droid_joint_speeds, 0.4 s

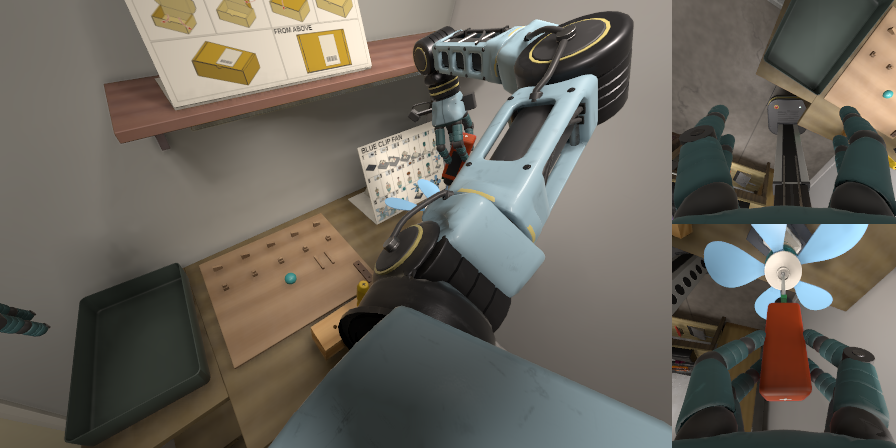R joints 32 125 -59 73 104 -101 48, 97 -706 1214, -49 2 -87, -7 -100 2, 35, tips 18 -25 130, 19 26 131, -19 26 131, -19 -25 130. L joints 105 18 -92 76 -76 96 -31, 510 46 1207, 0 0 -100, 0 -100 0, 112, tips 19 66 131, 19 -66 131, -19 -66 131, -19 66 131. Torso joints 832. Base. Head -62 45. Camera 91 -73 1535, 33 -62 -71, -88 -47 0

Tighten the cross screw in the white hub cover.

[-0.01, -0.01, 0.00, -0.03, 0.00, 0.00, 0.00, 0.82, 0.000, -0.002, 0.003, 0.000, 0.000, -0.003, 0.000, 0.000, -0.003, 0.000, 0.000, 0.002, 0.00, 0.00, 0.00, 0.00, 0.00, 0.00, 0.00, 0.00, 0.000, 0.000, 0.000, 0.000, 0.000, 0.000, 0.000, 0.000, 0.000, 0.000, 0.000, 0.000, 0.000, 0.000, 0.000, 0.000, 0.00, 0.00]
